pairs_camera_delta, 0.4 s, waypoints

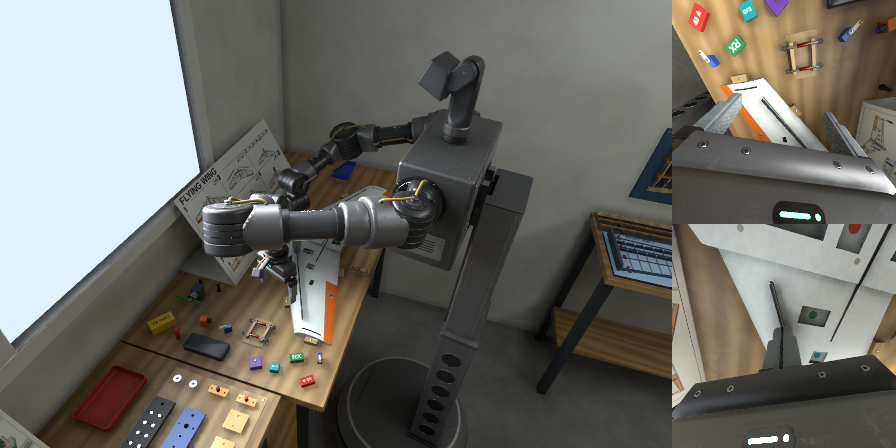R -143 92 1580, -4 78 62, 99 -5 13, 2. L -169 187 1258, -4 78 62, -75 -44 50, 110. Base. Camera 1116, 4 -78 -62

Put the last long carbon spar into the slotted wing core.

R: position x=+0 y=+4 z=+3 grip=-2 | L: position x=+0 y=+0 z=+0
